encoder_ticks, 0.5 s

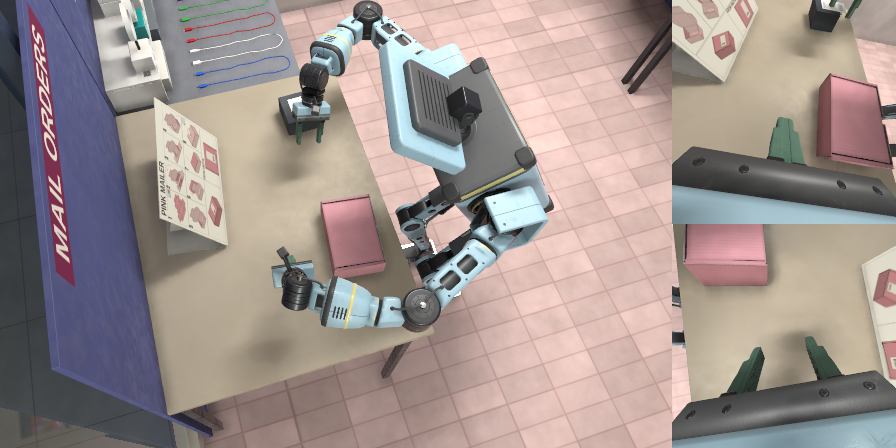R joints 102 75 -70 121 99 -64 -51, 467 -265 154, 23 49 -84, 96 0 26, 58. L joints 118 33 -86 63 -50 75 -71, 631 138 191, -7 -70 -71, -99 11 0, 0. Torso joints 378. Base. Camera 712 719 1682, -14 -40 -91, -96 29 3
3204,2896,1250,3425,3176,1321,1472,58,3393,2426,1065,2764,1478,2905,1237,0,378,0,0,2048

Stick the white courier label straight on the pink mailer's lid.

3205,2902,1251,3436,3174,1323,1478,58,3395,2435,1065,2781,1476,2900,1244,0,378,-33,0,2049
